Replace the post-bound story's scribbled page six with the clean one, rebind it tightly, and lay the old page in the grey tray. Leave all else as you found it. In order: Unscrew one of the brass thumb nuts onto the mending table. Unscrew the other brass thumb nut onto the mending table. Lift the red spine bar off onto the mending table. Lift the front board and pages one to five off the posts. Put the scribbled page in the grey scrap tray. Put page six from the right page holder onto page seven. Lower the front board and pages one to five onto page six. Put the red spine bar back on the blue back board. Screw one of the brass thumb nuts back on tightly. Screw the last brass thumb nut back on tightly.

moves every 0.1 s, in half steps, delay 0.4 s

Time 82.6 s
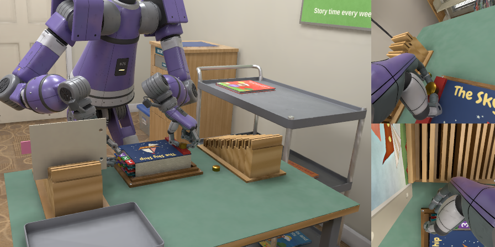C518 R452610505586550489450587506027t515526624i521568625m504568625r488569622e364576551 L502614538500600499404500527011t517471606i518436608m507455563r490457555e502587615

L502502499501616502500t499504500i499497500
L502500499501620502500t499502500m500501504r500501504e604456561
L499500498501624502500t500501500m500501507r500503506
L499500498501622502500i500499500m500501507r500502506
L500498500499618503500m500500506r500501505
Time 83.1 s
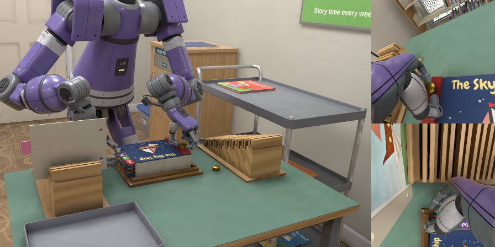C518 R452610505586550489451587506027t515526624i521568625m504568625r488569622e364576551 L502614538500600500420500561015t517474606i517433608m507455563r490457555e511585621

L500498500500612504500
L501498497501610504500r500500502
L500498496501604502500m500500501r500500502e527446444
L499496496499610503500m500500501
L497496499501616504500m500500501
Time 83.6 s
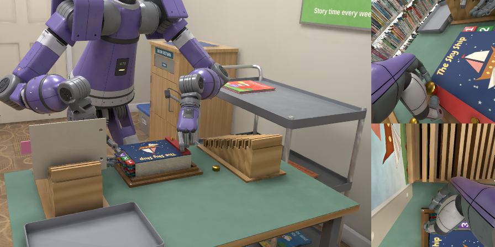C518 R452610505586550489450587506027t515526624i521568625m504568625r488569622e364576551 L502614538501600500507500600018t516477606i517430608m507457570r490460561e535571631

L496496500501622504500r500500501
L497498497501622502500m500500501
L497498499500620500500e450460391
L496496501502622499500
L498496501502622499500
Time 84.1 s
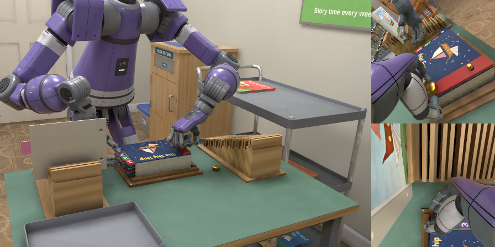C518 R452610505586550489450587506027t515526624i521568625m504568625r488569622e364576551 L502614538501600500593499538018t517477606i517430608m507457573r490460565e540559615

L498498501502620499500e432468422
L501498502502596499500
L501498502501548497500
L501500502501514497500
L500500500
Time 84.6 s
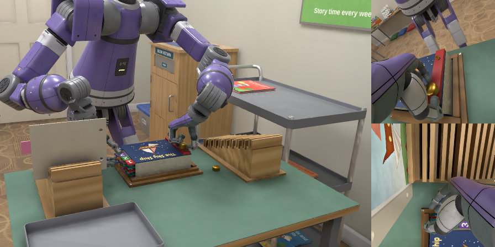C518 R452610505586550489450587506027t515526624i521568625m504568625r488569622e364576551 L501614538500600499575499434018t517477606i517430608m507457574r490460566e526550589

hold
Lt501495500i501505500
L500500500500498500500
Li501505500
L500500500500496500500t500498500i500505500
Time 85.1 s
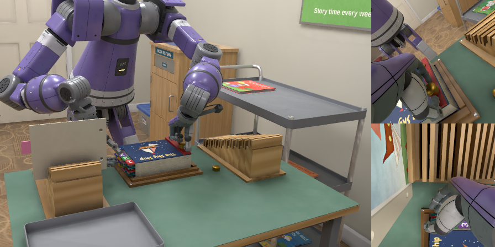C518 R452609505586550489450587506027t515526624i521568625m504568625r488569622e364576551 L501614538500600499540499408018t517477606i517430608m507457574r490460566e520547582

Lt500501499i500501499
L500500500500498500500t500498499i500504498m500500498r500500498
L502500499500472500500t500495498i501506497m500500497r500500497
L501502497500426500500t500494498i501507497m500500497
L501502497500392500500t501493498i502509497m500500497r500500497e560522562
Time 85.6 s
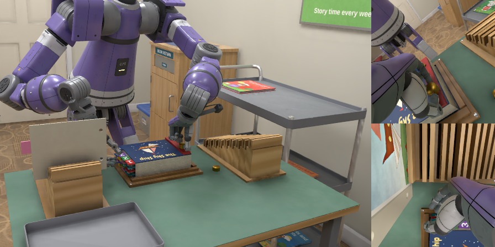C518 R452610505586550489450587506027t515526624i521568625m504568625r488569622e364576551 L501614538500600499541499409012t517473607i518435608m507457574r490460566e520547582

L502502499498382501500m500500497r500500497
L502502499500378500500m500500497
L504502499500378500500t501493497m500500497r500500497
L504504500499382498500m500500497e551522605
L503504501497382499500
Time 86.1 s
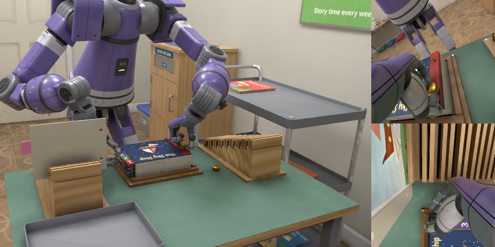C518 R452610505586550489451587506027t515526624i521568625m504568625r488569622e364576551 L501614538500600500578499437011t517472606i518436607m507456571r490460563e526550589

L501504502498388501500m500500497r500499498e522528592
L499506503498388501500e486564588
L499506503500390500500e458582573
L499506503500388500500m500499498r500499499
L499506503499386498500
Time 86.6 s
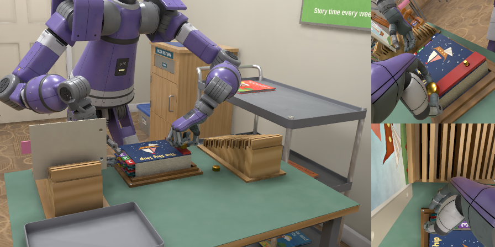C518 R452609505586550489451587506027t515526624i521568625m504568625r488569622e364576551 L502614537501600500595499531010t518472607i518436608m507456566r490460559e541557615

L499506503499382498500
L498506501499380498500r500499499
L496504501499380498500
L496504501501380497500e398542444
L496504501501378497500
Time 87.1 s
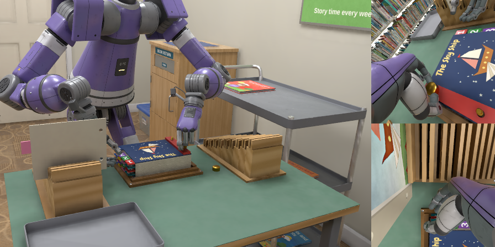C518 R452610505586550489450587506027t515526624i521568625m504568625r488569622e364576551 L502613538500600500511500599011t517472606i518436608m507456563r490458557e532574631

L496502501501392497500e410512431
L496502500499432498500
hold
L498502501502496499500
hold
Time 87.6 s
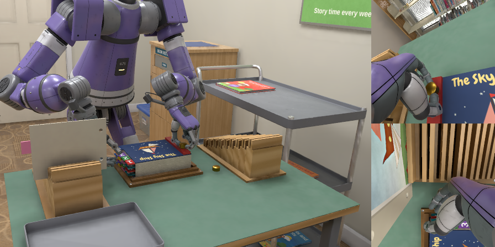C518 R452609505586550489450587506027t515526624i521568625m504568625r488569622e364576551 L502613538499600499423500564011t517472606i518436608m507455562r490457556e507587621

hold
L497502499500502500500t500495498i500506497
Lt500499499i500502499
L497502499500504500500t500501500i500499500
L500502500501512502500t500502500
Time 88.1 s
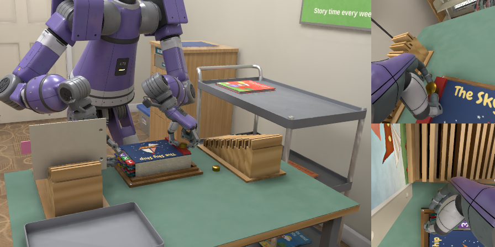C518 R452610505586550489450587506027t515526624i521568625m504568625r488569622e364576551 L502613539500600499404500527011t518471606i518436608m507455562r490457556e500587615

L502502499501552502500t500503500i500498500
L501504497503594501500t500503500i500498500e583488557
L502502499500616500500t500504500i500496500
L502500499501622502500t500502500m500500502r500501502
L499498498501620502500i499498500m500501506r500501505e602444545
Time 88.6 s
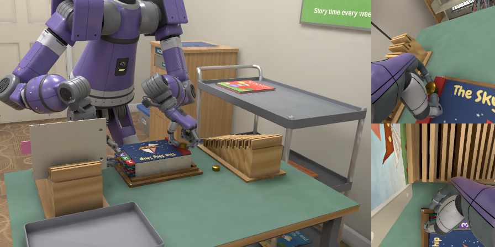C518 R452610505586550489450587506027t515526624i521568625m504568625r488569622e364576551 L502614538500600499405500531012t517472606i518434608m507455562r490457556e501587616

L499498498501620502500m500502507r500501505
L501498497500616504500m500501507r500501505
L501498497500614504500m500500506r500501505
L501498497500608504500r500501505
L501498497499610503500
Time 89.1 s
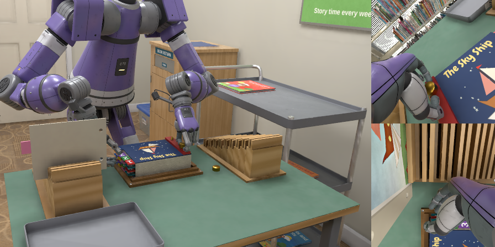C518 R452609505586550489451587506027t515526624i521568625m504568625r488569622e364576551 L502614538501600501475500597018t517476606i518430608m507456565r490458558e525579630

L499498498501614502500m499500502
L497498499501618502500
L497496499501618504500
L497496499501620502500
L497498499500620500500
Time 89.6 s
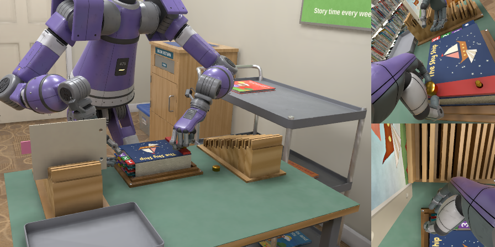C518 R452610505586550489450587506027t515526624i521568625m504568625r488569622e364576551 L502614538501600500570499571018t517476606i517430608m507457573r490460565e540563624

L496498501502622499500
L499498503504622499500
L500496500501622497500e437456420
L500496500501590497500e461460447
L503498501501540497500
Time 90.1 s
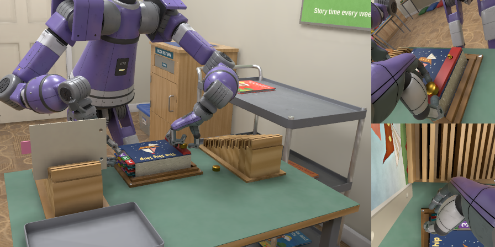C518 R452610505586550489450587506027t515526624i521568625m504568625r488569622e364576551 L501614538500600498598500481018t517476606i517430608m506457574r490460566e531556599

L503500501502510499500
hold
hold
Li500501499
Lt500495500i501505500
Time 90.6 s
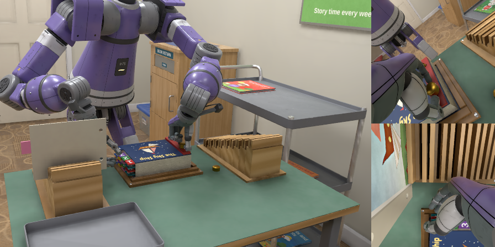C518 R452610505586550489450587506027t515526624i521568625m504568625r488569622e364576551 L501614538500600499540499408018t517476606i517430608m506457574r490460566e520547583

L500502500500498500500
Li500505500
L500500500500498500500t500498500
L500500500500498500500t500501500i500502499
L500500500500488500500t500499499i501504498m501500498r500500498
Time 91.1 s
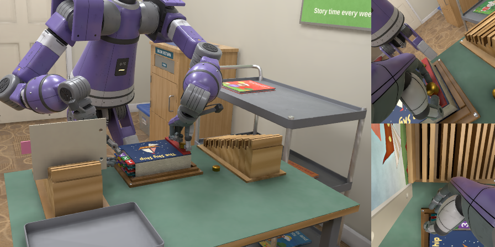C518 R452610505586550489450587506027t515526624i521568625m504568625r488569622e364576551 L501614538500600500540500408014t517474606i518433608m506457574r490460566e519547582

L499500498499448498500t500496498i501507497m501500497r500500497
L499502498499406498500t500495498m500500497
L502502499498386501500t500493498i501508498m500500497r500500497e568526572
L502502499498380501500t501493498m500500497r500500497
L502502499500380500500m500500497
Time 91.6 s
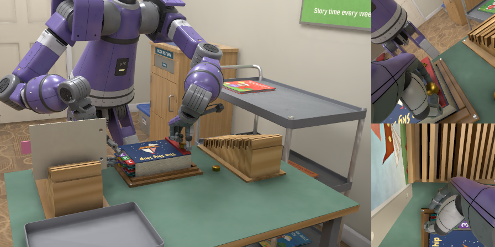C518 R452610505586550489450587506027t515526624i521568625m504568625r488569622e364576551 L501614538500600500548500412011t517473606i518435607m506457573r490460565e520547583

L502504499500380500500i501508497m500500497r500500497e555528605
L502504499498380501500m500500497
L503504501498384501500
L501504502498386501500m500500497r500499498e504544591
L499506503498390501500e468578582
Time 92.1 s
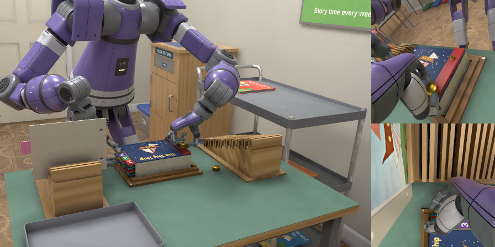C518 R452610505586550489451587506027t515526624i521568625m504568625r488569622e364576551 L501613537501600500600499499010t517472606i518436608m506457568r490460560e535554602

L499506503499390498500e452582562
L499506503499386498500m500499499r500499499
L498506501499382498500
L498506501499380498500
L498504501499378498500m500499499r500499499
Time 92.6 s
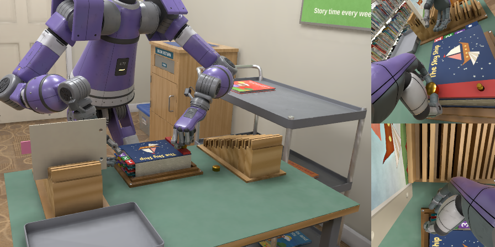C518 R452610505586550489450587506027t515526624i521568625m504568625r488569622e364576551 L502613538500600500551500586010t517471606i518436608m506457564r490459557e539565627

L498504501499378498500
L498504501499380498500e401532436
L498504501501378497500
L496502501501410497500
L496502501501458497500
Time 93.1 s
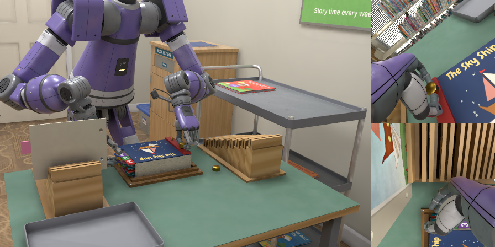C518 R452609505586550489450587506027t515526624i521568625m504568625r488569622e364576551 L502613538499600500457500591011t517472606i518436608m506456563r490457556e520583629

hold
L498504501502500499500
hold
Lt500497499i500504499
L498502501502502499500t500501500i500501500
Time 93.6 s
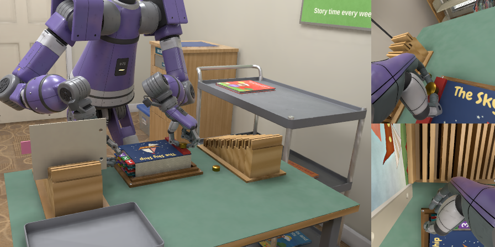C518 R452610505586550489450587506027t515526624i521568625m504568625r488569622e364576551 L502613538500600498404500527011t517472606i518436608m506455563r490457556e500588616

L498504501502504499500i500499500
L498504501502506499500t500502500i500498500
L499502498502534499500t500503500i500497500e533498519
L501502497500580500500t499504501i499497500
L502500499501612502500t499503500i499497500e598480566
L502500499501618502500t500501500m500501504r500502504
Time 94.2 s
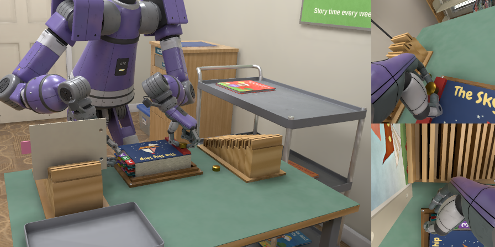C518 R452610505586550489450587506027t515526624i521568625m504568625r488569622e364576551 L502614538500600499404500529013t517473606i517435608m506455563r490457556e500587615

L501500497501620502500m500501506r500501505e603448551
L499500498501620502500m500500507r500501506
L499498498501616504500m500500506r500501506
L502498499500612504500m500500505
L501496497500610504500r500501503
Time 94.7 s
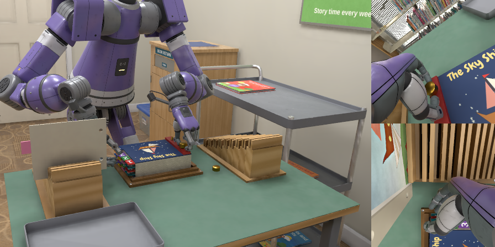C518 R452609505586550489451587506027t515526624i521568625m504568625r488569622e364576551 L502614538501600500457500590018t517476607i517430608m506456565r490458558e518584627

L501496497499610503500m500500502
L499498496499610503500m500500502
L499498496501614502500r500500501
L497496497501620502500
L497496499501622502500
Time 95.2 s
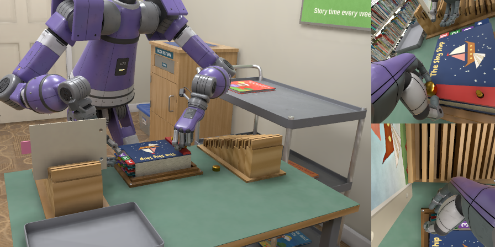C518 R452610505586550489450587506027t515526624i521568625m504568625r488569622e364576551 L502614538501600500557499582018t517476607i517430608m506456573r490460565e538567628

L497498499503624501500
L498498501502620499500
L498498501502622499500
L498498501502622499500e438458415
L500498500502604499500e453458437
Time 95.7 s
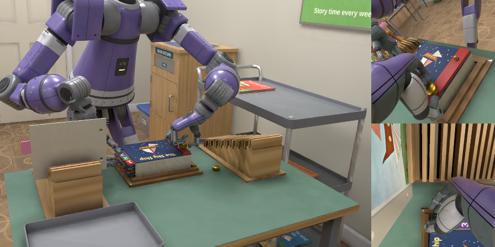C518 R452610505586550489450587506027t515526624i521568625m504568625r488569622e364576551 L502614538500600499599500490018t517476607i517430608m506456574r490460566e535558606

L503498501501560497500
L503498501501522497500
hold
hold
L500500500500498500500t501496500i501504500
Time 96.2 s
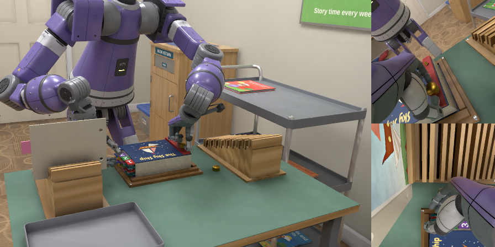C518 R452610505586550489450587506027t515526624i521568625m504568625r488569622e364577551 L501614538499600499548500413018t517476607i517430608m506456574r490460566e521548584

Lt501495500i501506500
L500500500500496500500
Li501506500
Lt499501499i500502499
L500502500500490500500t500498498i501504497m500500498r500500498
L499502498499450498500t500495497i501507496m500500497r500500497
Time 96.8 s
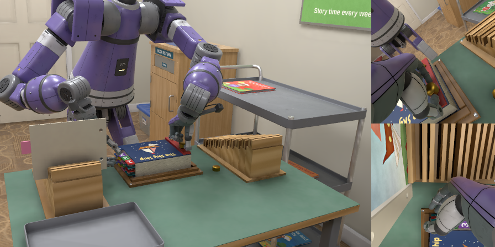C518 R452610505586550489450587506027t515526624i521568625m504568625r488569622e364576551 L501613538500600500540500408014t518473607i517433608m506456574r490460566e520547582

L499502498499406498500t500494498m500500497
L501500497498386501500t500493498i501509497m500500497r500500497e566524573
L501500497498380501500m500500497r500500497
L502502499500380500500m500500497
L502504499500378500500m500500497r500500497e556528607
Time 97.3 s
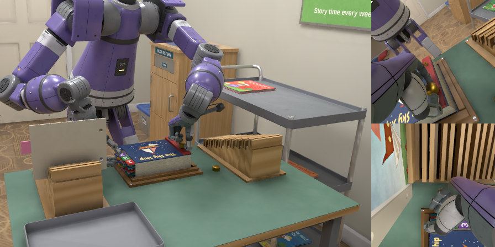C518 R452610505586550489451587506027t515526624i521568625m504568625r488569622e364576551 L501614538500600500555499417011t518472606i518436607m506456573r490460564e522548585

L502504499500380500500
L503504501497386499500m500500497r500499497
L500504500497388499500e502548590
L500506500500388500500m500500497r500499498e466580581
L501506502500388500500e449582561
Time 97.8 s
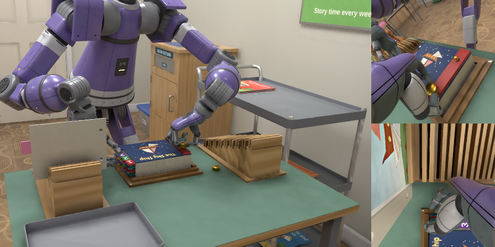C518 R452610505586550489451587506027t515526624i521568625m504568625r488569622e364576551 L501613538501600500599499511011t518472607i518436608m506456568r490460560e538556608

L501506502499386498500
L501506502499384498500m500499499r500499499
L499506503501380497500
L499504503501378497500
L499504503501378497500e397548449
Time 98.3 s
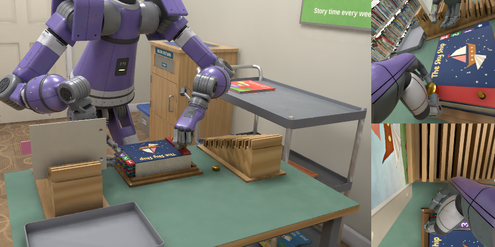C518 R452610505586550489450587506027t515526624i521568625m504568625r488569622e364576551 L502613538499600500539500592011t518472607i518436608m506456564r490458557e536569630

L497504503501380497500e402530434
L496504501501380497500
L496502501501416497500
L496502501503464497500
hold
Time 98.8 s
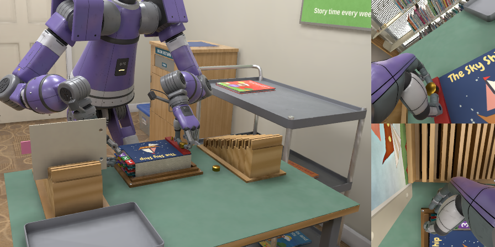C518 R452610505586550489450587506027t515526624i521568625m504568625r488569622e364576551 L502613538499600499446500584011t518472607i518436608m506455563r490457556e514585626

hold
Li501508497
L498504501503504501500t500497499i500504499
Lt500501500i500500501
L498502501500512500500i500499500
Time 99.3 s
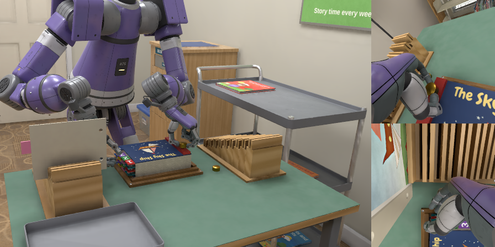C518 R452610505586550489450587506027t515526624i521568625m504568625r488569622e364576551 L502613538500600499404501527011t517472607i518436608m506455563r490457556e499587615

L500504500500552500500t500502500i500498500e548496533
L500504500503596501500t500503500i500497499
L502502499503616501500t499505500i499496500
L499500498501622502500e606458559
L499500498501624502500t500501500m500501504r500501504
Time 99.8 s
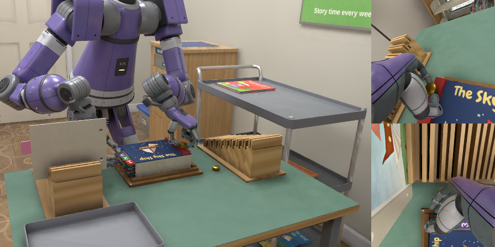C518 R452610505586550489450587506027t515526624i521568625m504568625r488569622e364576551 L502613538500600499407501536013t517473607i517434609m506455563r490457556e500588616

L499498498501622502500t500499500m500500506r500502506
L499498498501616502500m500500506r500502508
L501498497499614503500i500500499m500500506
L502498499500610504500m500501505r500500504
L501498497501610504500m500501504r500500502
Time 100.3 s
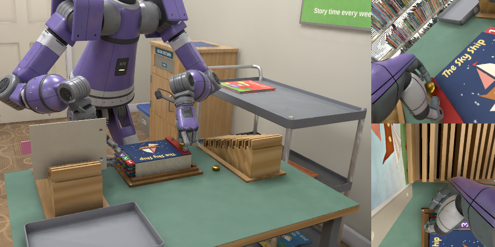C518 R452609505586550489451587506027t515526624i521568625m504568625r488569622e364576551 L502614538501600500485500599019t517477607i517430608m506456565r490458558e525579630

L499498496501612502500
L497498497501618502500
L497498499501620502500
L497496499501622502500
L498498501501618502500
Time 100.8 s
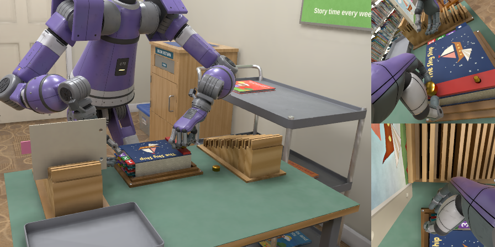C518 R452610505586550489450587506027t515526624i521568625m504568625r488569622e364576551 L502614538501600500578499563018t517476607i517430607m506457573r490460565e539564624

L496496501502622499500
L498498501501622497500
L498498501501622497500e440452421
L501498502502590499500
L503496501501544497500
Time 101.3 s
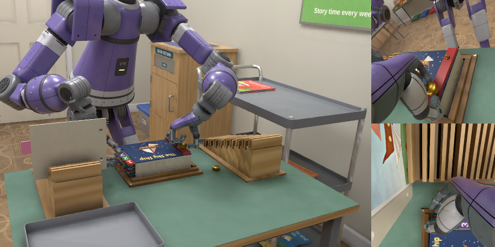C518 R452610505586550489450587506027t515526624i521568625m504568625r488569622e364576551 L501614538499600499592500460017t517476607i517430607m506457574r490460566e531556599

L503500501501510497500
L502500499
hold
Lt500499500
Lt501495500i501505501
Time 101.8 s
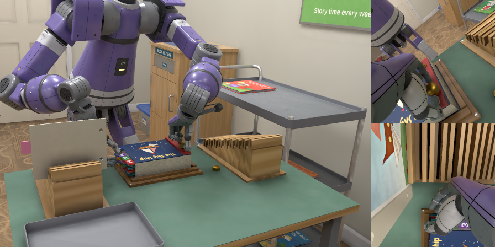C518 R452610505586550489450587506027t515526624i521568625m504568625r488569622e364576551 L501613538500600499540499408018t517476607i517430607m506457574r490460566e520548583

L500500500500498500500
Li500505500
L500500500500498500500t500502499i500501499
L500500500500496500500t499500499i500503498
Lt500496498i501506497m500500497r500500497
